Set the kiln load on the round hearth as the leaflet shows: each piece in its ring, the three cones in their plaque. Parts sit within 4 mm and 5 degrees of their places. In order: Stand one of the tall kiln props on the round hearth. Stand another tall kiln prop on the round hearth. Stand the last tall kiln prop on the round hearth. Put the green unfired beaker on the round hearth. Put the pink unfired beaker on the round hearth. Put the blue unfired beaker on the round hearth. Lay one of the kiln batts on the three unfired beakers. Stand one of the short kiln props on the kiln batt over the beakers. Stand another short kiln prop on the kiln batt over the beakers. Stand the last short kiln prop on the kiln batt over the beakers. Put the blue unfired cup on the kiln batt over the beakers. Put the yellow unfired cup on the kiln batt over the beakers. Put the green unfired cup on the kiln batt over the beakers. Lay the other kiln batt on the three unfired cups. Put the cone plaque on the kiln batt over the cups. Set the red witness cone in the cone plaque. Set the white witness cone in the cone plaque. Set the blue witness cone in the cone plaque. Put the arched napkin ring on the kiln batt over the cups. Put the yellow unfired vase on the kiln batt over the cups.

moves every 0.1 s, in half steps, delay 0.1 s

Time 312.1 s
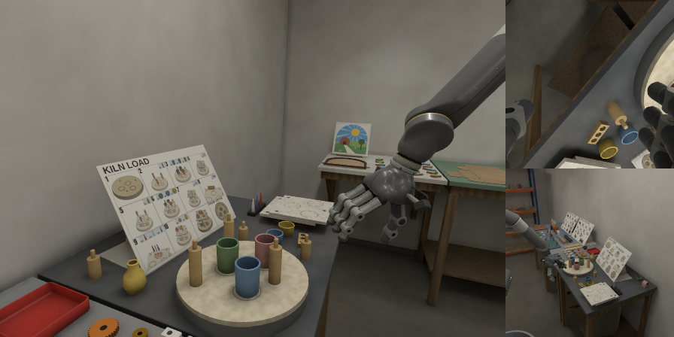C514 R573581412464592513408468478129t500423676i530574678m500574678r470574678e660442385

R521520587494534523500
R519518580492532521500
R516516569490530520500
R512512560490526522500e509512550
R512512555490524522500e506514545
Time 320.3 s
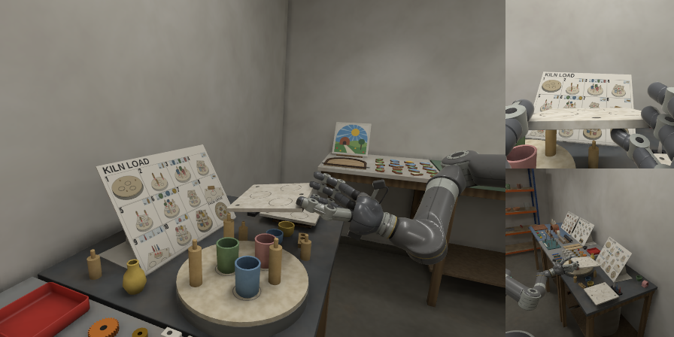C514 R540561420411472537538501592127t500423676i530574678m500572679r470538677e667554464

R459490416502500507500m500502499e415546462
R459494418r500502502e419546456
R461496418e422542451
R461502418504498507500e425538448
R462508421e430536445
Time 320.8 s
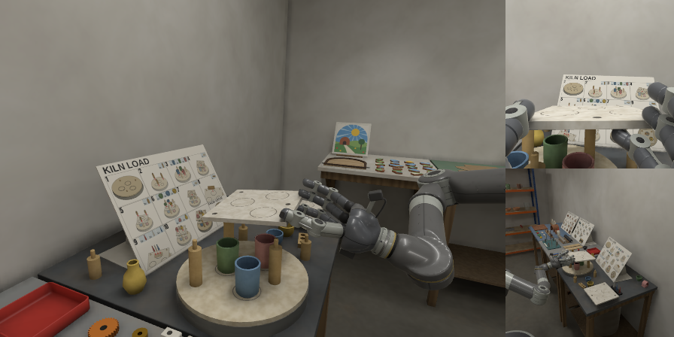C514 R528560397412472537538502592127t500423676i530574678m500573678r470539678e644567453

R468518435e444530449
R478524452502500507500e455514460
R489526474e471504477
R496522491e488502490
R502510501
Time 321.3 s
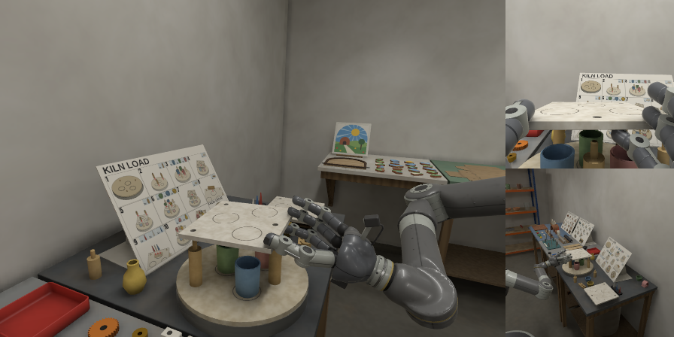C514 R521566382412470537538502592127t500423676i530574678m500573678r470539678e630574441

hold
hold
hold
R499496502
hold
Re491486502
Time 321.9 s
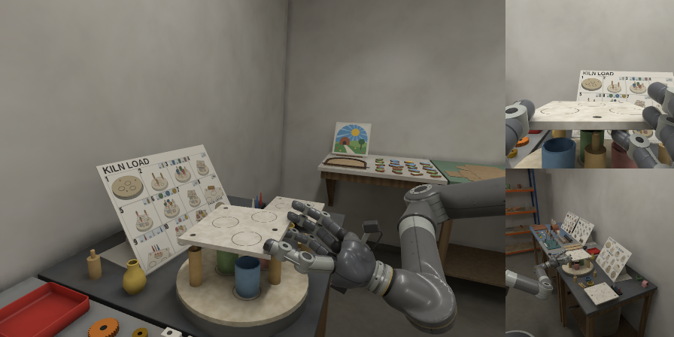C514 R521568382412470537538502592127t500424676i530574678m500573678r470539678e630574441

Re485474502
Re483470501
Re484476498
R502500499504504509500
R503504497503506511500
